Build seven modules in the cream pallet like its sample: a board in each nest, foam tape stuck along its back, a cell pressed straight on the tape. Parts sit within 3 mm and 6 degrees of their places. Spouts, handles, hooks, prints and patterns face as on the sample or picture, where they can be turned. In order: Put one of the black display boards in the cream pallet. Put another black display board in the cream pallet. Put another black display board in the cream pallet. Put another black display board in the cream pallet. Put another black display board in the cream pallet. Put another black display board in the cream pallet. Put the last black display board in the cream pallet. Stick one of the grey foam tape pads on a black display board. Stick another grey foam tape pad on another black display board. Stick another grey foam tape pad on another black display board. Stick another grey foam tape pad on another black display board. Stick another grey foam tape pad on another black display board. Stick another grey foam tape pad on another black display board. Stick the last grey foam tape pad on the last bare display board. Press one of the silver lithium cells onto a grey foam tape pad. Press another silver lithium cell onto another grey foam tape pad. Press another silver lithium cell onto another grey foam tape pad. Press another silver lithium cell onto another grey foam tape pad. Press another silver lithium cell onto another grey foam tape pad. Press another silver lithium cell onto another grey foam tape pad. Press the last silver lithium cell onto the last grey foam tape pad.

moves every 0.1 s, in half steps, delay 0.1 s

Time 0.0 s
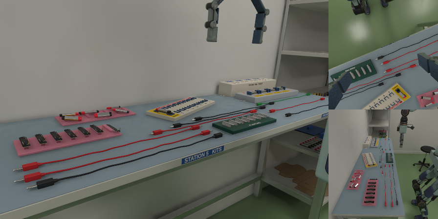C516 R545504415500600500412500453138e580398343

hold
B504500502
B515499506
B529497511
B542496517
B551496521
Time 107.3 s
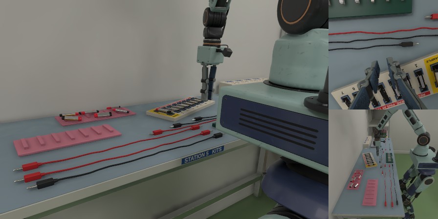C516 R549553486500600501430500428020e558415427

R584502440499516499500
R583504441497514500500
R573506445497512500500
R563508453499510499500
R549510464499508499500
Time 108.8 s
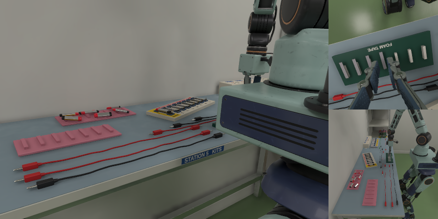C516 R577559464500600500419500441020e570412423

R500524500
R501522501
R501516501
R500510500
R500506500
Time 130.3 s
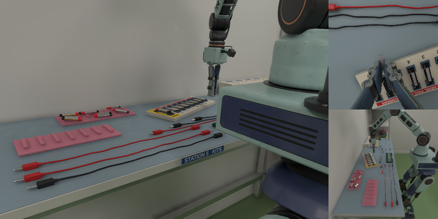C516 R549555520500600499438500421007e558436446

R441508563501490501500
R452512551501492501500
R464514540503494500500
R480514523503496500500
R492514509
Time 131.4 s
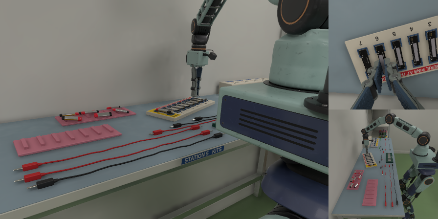C516 R539560531500600500443500418007e553451453

R500514500
R500518500
R500518500
R500514500
R500508500
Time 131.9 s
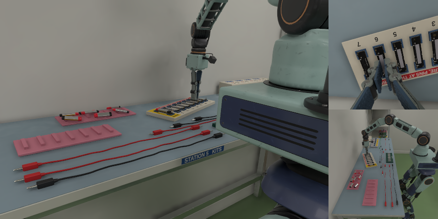C516 R539564531500600500443500418007e553453454

R500504500
R500502500500500500506
hold
hold
hold
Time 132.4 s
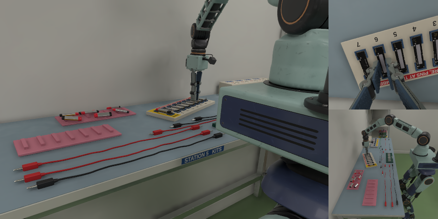C516 R539564531500600500443500418013e552453454

hold
R500498500
R501494501
R501494501
R500494500
hold
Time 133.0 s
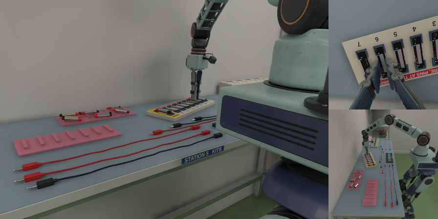C516 R539563531500600500443500418014e553453454

R500498500500500500486
R500500500
hold
hold
hold
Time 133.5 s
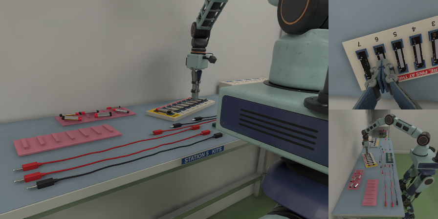C516 R539563531500600500443500418000e553453454

hold
R500502500
R500508500
R500510500
R500510500
hold
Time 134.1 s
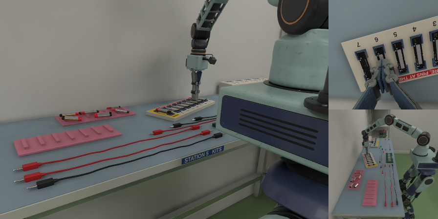C516 R539564531500600500443500418000e553454454

hold
R500498500
R501490499
R506476494
R515464487500502500520
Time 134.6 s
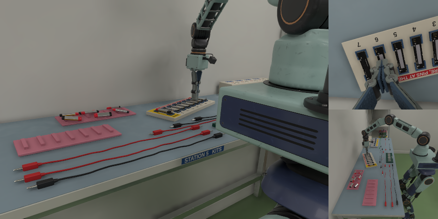C516 R539562530500600500443500418000e553451453

R532464473500504500500
R549472458500506500500e518440473
R563478447500508500500e524436467
R574482438500512500500e531436466
R578486434499514501500
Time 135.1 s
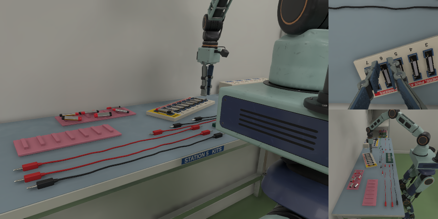C516 R553555518500600501437501422020e559435445

R578490434497512500500
R578494434499512499500
R578496434499514499500
R580496433499514499500
R578500434497514500500
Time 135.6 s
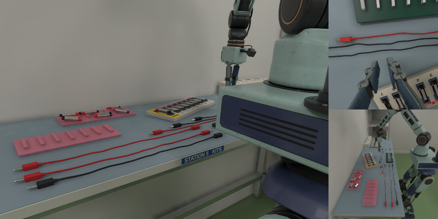C516 R575553500500600501428501431020e569423436

R577502436497514500500
R576504437499512499500
R566506444500510500500
R559508451500508500500
R545510463499506499500
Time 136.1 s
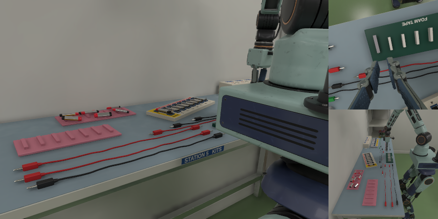C516 R593554484500600501421500439020e578417429

R534514471499504499500
R518516484
R506514494
R500508500
hold
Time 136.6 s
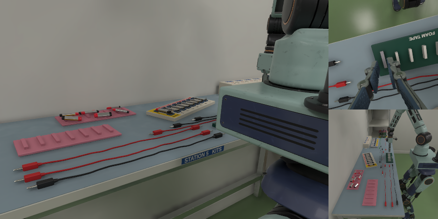C516 R598558480500600500420500440020e580418429

hold
hold
R500506500
R500512500500502500500
R499518499
R499522499
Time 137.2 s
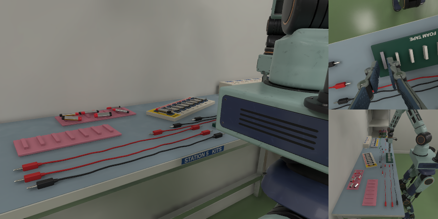C516 R598560480500600500419500441020e581419430

R499522499
R500518500
R500510500
R500506500
hold
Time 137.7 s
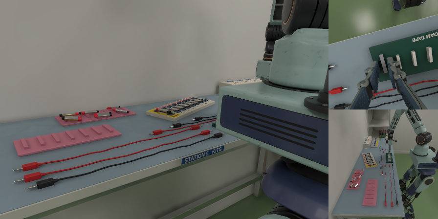C516 R598564479500600500419500441020e581421433

hold
R500500500500500500487
hold
hold
hold
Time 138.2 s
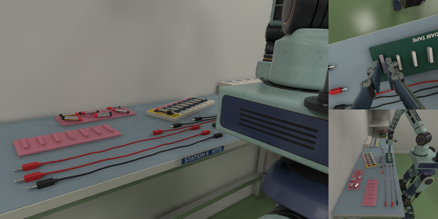C516 R598564479500600500419500441007e581421433

hold
hold
R501498499
R501494499
R499486501
R492476509
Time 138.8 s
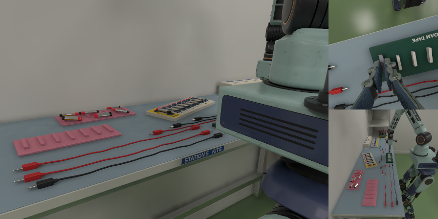C516 R598562480500600500419500441007e581420432

R483470517
R469472534500496500500
R452480551500492500500
R440486564499490501500
R433490571499490501500
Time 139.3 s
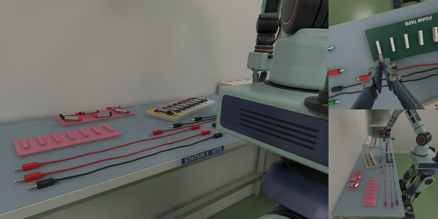C516 R586556493500600500423500436007e575421433

R432492576500488500500
R430494577501486499500
R427496577500486500500
R429500576501486501500
R430502577501486501500
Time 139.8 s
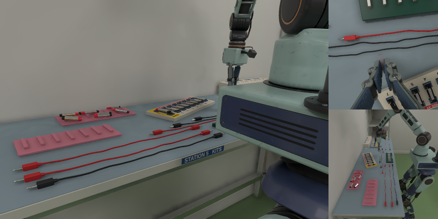C516 R567555514500600499432499427007e566431443

R432502576503486500500
R433504574503486500500
R434504573501488501500
R440508567501490501500
R450510557503492500500
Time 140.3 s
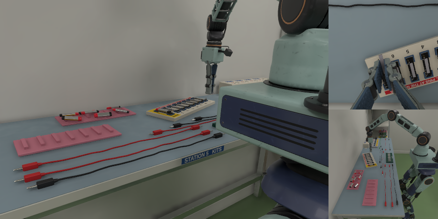C516 R550556533500600499440499420007e559448453

R461510543503494500500
R471512533501496501500
R483514520
R494514509
hold
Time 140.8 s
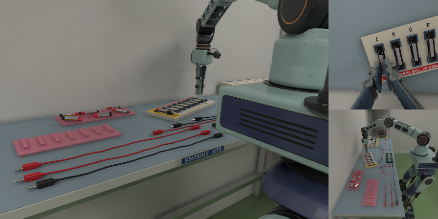C516 R544559539500600500442500418007e556460457

R501502501
hold
R500500500
R500502500
R500508500
R500514500
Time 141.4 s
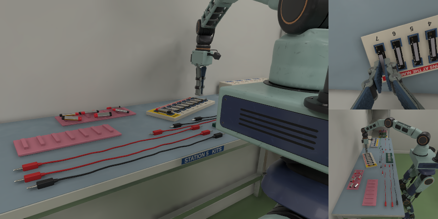C516 R544560539500600500442500418007e556460457

R500518500
R500518500
R500514500
R500508500
R500504500
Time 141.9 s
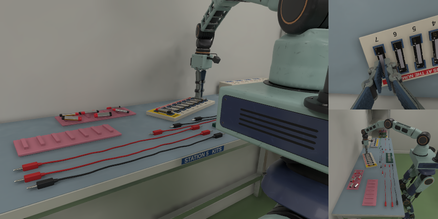C516 R544564539500600500442500418007e556463458

R500502500500498500506
hold
hold
hold
hold
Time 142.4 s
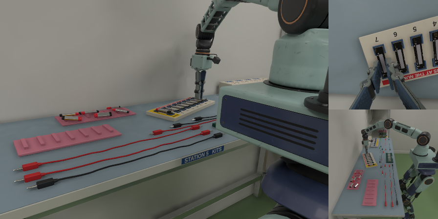C516 R544564539500600500443500418013e556463458

R500498500
R500494500
R500492500
hold
hold
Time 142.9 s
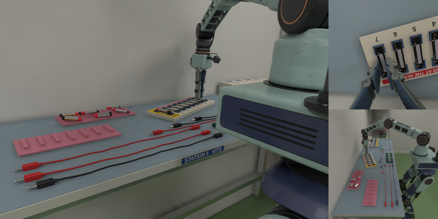C516 R544563539500600500443500418014e556462457

R500500500500500500486
hold
hold
hold
hold
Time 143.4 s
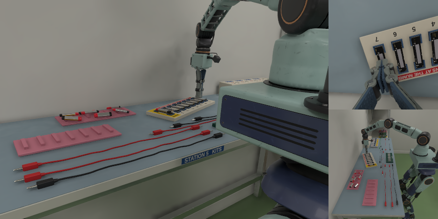C516 R544563539500600500443500418000e556462457

R500506500
R500510500
R500510500
R501506501
hold
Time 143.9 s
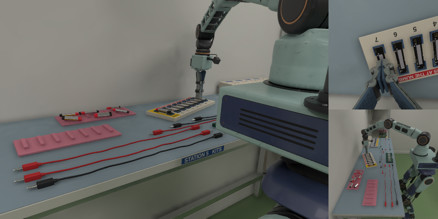C516 R544564539500600500443500418000e556463458

R500504500
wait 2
R500498500
R499488499
R491474494500504500500
R479464485500506500526
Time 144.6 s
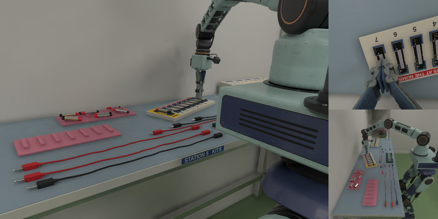C516 R544562538500600500442500419000e555460457

R457466472500514500500
R436472460500524500500
R420480447500532500500
R413482443500538500500
R410486440500542500500
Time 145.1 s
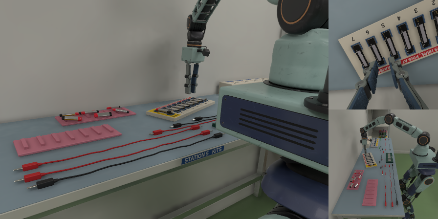C516 R526555527499600501424500435026e545446449

R412488442500544500500
R410490440499546501500
R409492439500548503500
R410494440501548501500
R407494440500550503500
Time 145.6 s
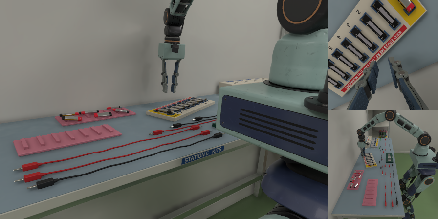C516 R501552511499600503404500473026e530438438

R409496442500550503500
R412498442499550501500e441496451
R410496440499552501500
R407498440500552503500
R407498440501552504500
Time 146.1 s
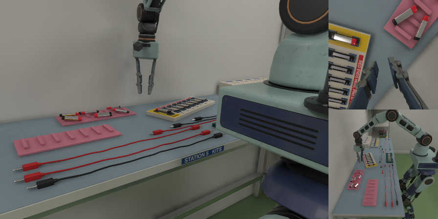C516 R476551495498600504402497522026e514437425

R412500442500550503500
R412500442500548503500
R410502440500548503500
R407502440500548503500
R409502442500546503500
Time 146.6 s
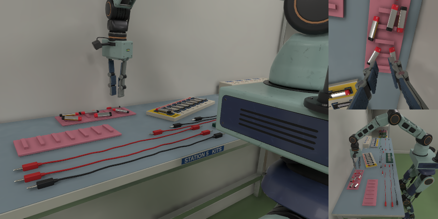C516 R451551479498600506422495563026e501442413

R410506440500544503500
R414506442500542506500
R420506447501536504500
R430506454500528503500
R443510464500522503500
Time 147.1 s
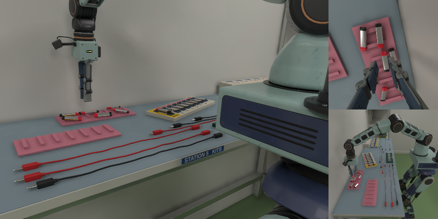C516 R430552465497600507447492585026e491451403

R459512474500516503500
R474512483499510501500
R489512494
hold
hold
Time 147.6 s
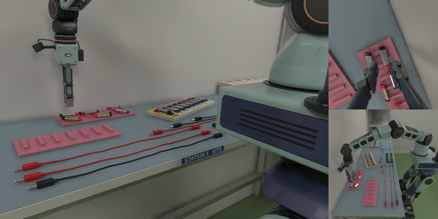C516 R422555460497600507457493590026e488457402

R500500500
hold
R501502501
R503508503
R504518507
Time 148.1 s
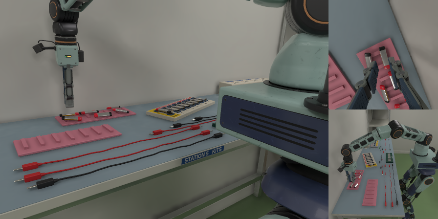C516 R422556461497600507457492590026e488457402

R511528511
R516530515
R511528511
R504526507
R500518503
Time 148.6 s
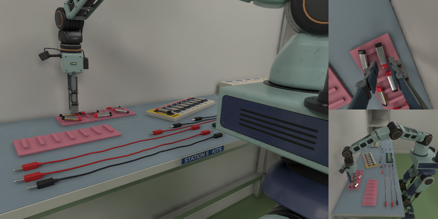C516 R425563463497600507456493590026e488460405

R501510501
R500504500
R500504500500500500486
hold
hold
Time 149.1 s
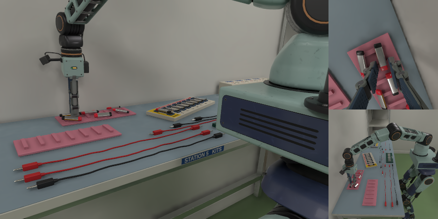C516 R425565463497600507456493590023e488461405

hold
hold
hold
R501500501501500501495
hold
R500500500
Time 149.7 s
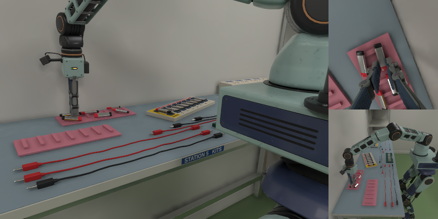C516 R425565464496600507457492590015e488460405

R499494501
R500486500
R509472503500498500500
R518464507499492499500
R541466515500478497500
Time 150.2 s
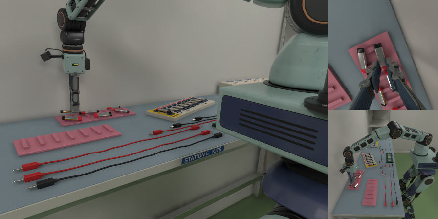C516 R427560464496600507454492589015e489456405

R562474522500462497500
R581480529497448497500
R591482533497436497500
R594486536497430497500
R591490533497428497500
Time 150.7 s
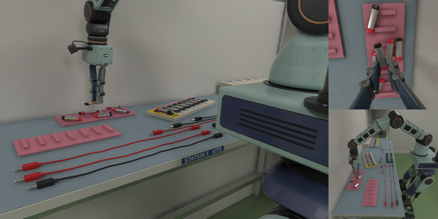C516 R448554472495600504417494556015e501440411

R591494533497426497500
R588494533499426499500
R587496532499428499500
R587498532499426499500
R587500532497426500500
